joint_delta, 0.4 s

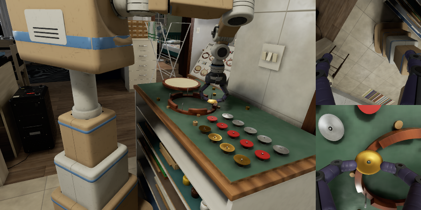R joints 88 66 -113 94 -65 -3 13, 336 -470 948, 0 0 -100, -26 96 0, 37, tips 0 -27 130, 0 27 130. L joints -10 146 23 126 -53 44 -111, 293 340 1244, 0 0 -100, 0 -100 0, 126, tips 0 75 146, 0 -74 147. Torso joints 642. Base. Camera -533 -633 1290, 81 42 -40, 47 -88 3

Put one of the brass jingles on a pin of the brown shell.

R446478493461557491485486t500504499i500495498
